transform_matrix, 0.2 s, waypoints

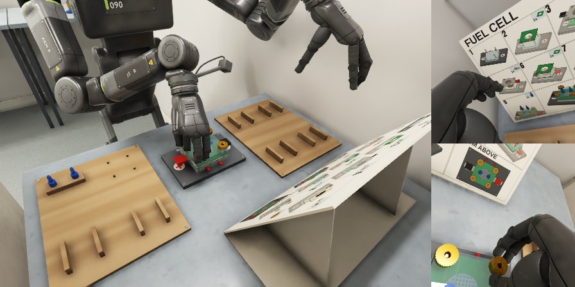R 518 -34 62, 0 0 -100, 95 -31 0, 20, tips 14 28 124, 24 63 125, 6 63 126, -10 43 56, -22 41 51. L 619 226 235, 0 -1 -100, -94 -33 0, 96, tips 15 12 123, 21 -106 124, 4 -106 125, -13 -107 122, -28 -105 102. Base. Camera 889 -249 446, -63 45 -64, 56 83 3
right matrix: 0.309 0.951 0.001 0.518 0.951 -0.309 0.005 -0.034 0.005 -0.001 -1.000 0.062; gripper: 0.020; thumb: 0.014 0.028 0.124; index: 0.024 0.063 0.125; middle: 0.006 0.063 0.126; ring: -0.010 0.043 0.056; little: -0.022 0.041 0.051
left matrix: 0.335 -0.942 -0.002 0.619 -0.942 -0.335 -0.006 0.226 0.005 0.004 -1.000 0.235; gripper: 0.096; thumb: 0.015 0.012 0.123; index: 0.021 -0.106 0.124; middle: 0.004 -0.106 0.125; ring: -0.013 -0.107 0.122; little: -0.028 -0.105 0.102
base: 0.000 0.000 0.000

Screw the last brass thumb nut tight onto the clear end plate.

right matrix: -0.095 0.996 -0.002 0.518 0.996 0.095 0.003 -0.034 0.003 -0.002 -1.000 0.063; gripper: 0.022; thumb: 0.014 0.027 0.124; index: 0.024 0.065 0.125; middle: 0.006 0.065 0.125; ring: -0.010 0.043 0.055; little: -0.021 0.041 0.051
left matrix: 0.335 -0.942 -0.002 0.618 -0.942 -0.335 -0.005 0.225 0.004 0.003 -1.000 0.234; ring: -0.013 -0.106 0.122
